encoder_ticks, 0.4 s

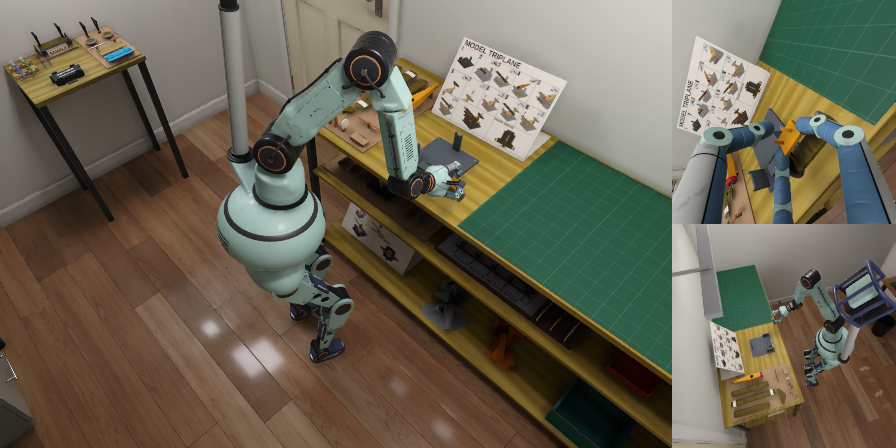R joints 44 30 133 117 58 16, 436 -207 946, 84 17 -52, -51 -9 -86, 33, tips 0 -21 145, 23 10 146, -24 11 146. Torso joints 278. Base. Camera -316 -1003 2016, 26 59 -77, 89 -45 -4
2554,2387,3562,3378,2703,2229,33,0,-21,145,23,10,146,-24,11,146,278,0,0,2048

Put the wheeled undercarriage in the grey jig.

2554,2387,3562,3378,2703,2229,18,0,-22,145,17,10,144,-17,10,144,278,5,27,2056
